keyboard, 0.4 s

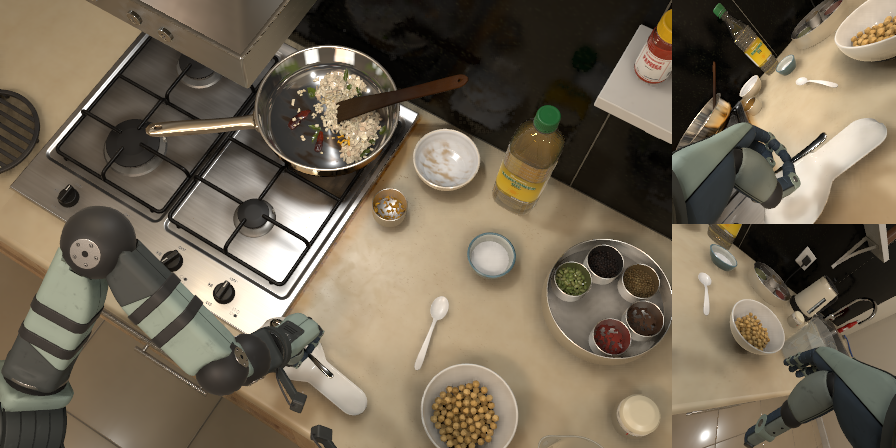R 69 1259 135, 0 100 0, 98 0 22, 81, tips 13 -10 103, 18 89 104, 3 90 105, -11 90 102. L -69 1323 339, 4 99 -10, -57 -5 -82, 0, tips 15 -32 90, 17 -44 92, 5 -37 57, -9 -35 50. Camera 1388, -2 92 39, 100 2 0

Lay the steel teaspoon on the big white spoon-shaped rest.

L> d3 f29 s3
